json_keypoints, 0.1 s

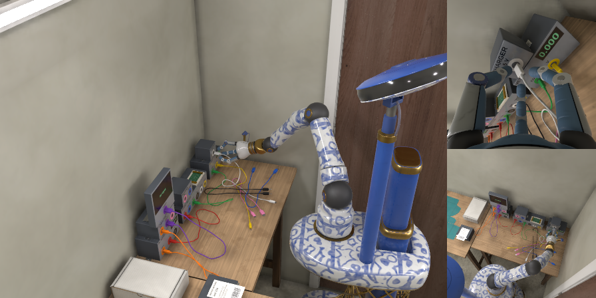R 598 -373 961, 94 -8 -33, -33 5 -94, 33, tips 0 -27 148, 20 12 147, -20 11 146. Base. Camera 140 1453 2189, 20 -82 -54, -98 -21 -4
{"arm": {"points": [485.3, -364.0, 1000.8, 606.8, -374.6, 985.5, 589.3, -371.9, 935.9], "thumb": [0.0, -26.8, 148.1], "index": [20.1, 11.5, 146.7], "middle": [-20.2, 11.0, 146.1]}, "base": [0.0, 0.0, 0.000]}

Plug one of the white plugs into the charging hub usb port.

{"arm": {"points": [481.8, -364.3, 993.2, 603.3, -375.6, 980.9, 588.1, -373.1, 932.8], "thumb": [0.0, -23.2, 147.1], "index": [20.0, 11.4, 146.7], "middle": [-20.3, 11.7, 146.0]}}
